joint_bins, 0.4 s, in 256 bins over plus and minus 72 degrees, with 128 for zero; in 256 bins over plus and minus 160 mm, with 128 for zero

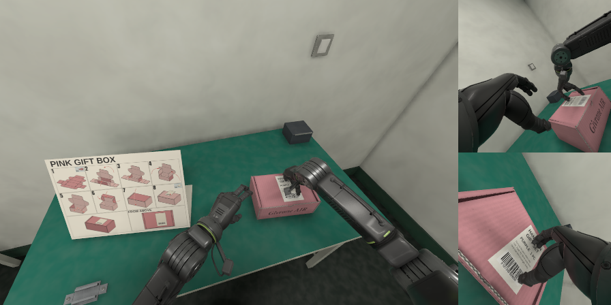R joints 25 39 -36 105 24 -76 17, 523 -240 108, -3 -27 -96, 96 27 -10, 62, tips 12 2 104, 20 77 105, 5 77 105, -8 34 55, -18 33 50. L joints -13 13 -37 135 -2 -34 12, 383 -40 220, 53 -49 -70, -62 34 -71, 62, tips 13 -2 105, 20 -76 105, 5 -77 105, -8 -34 55, -18 -33 50. Torso joints 810. Base. Camera 131 0 682, 70 0 -71, 0 -100 0

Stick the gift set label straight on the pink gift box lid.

131 127 126 124 129 129 128 202 128 128 128 128 128 128 128 128 128 128 128 128 128 128 128 128 128 128 128 128 128 128 197 128 128 128 128 128 128 128 128 128 128 128 128 128 128 128 128 128 128 128
